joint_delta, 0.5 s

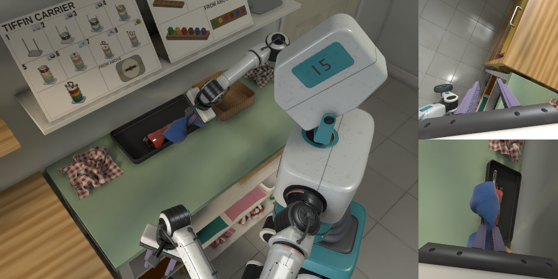R joints 107 28 -107 100 -106 77 10, 573 -135 915, 48 -12 -87, 78 -39 49, 10. L joints 113 92 -99 126 85 -95 -48, 367 432 926, 22 12 -97, 96 15 24, 51. Torso joints 288. Base. Camera 51 764 1942, 29 -61 -74, -90 -43 0

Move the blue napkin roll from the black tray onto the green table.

R508554510603523524538498 B500500500
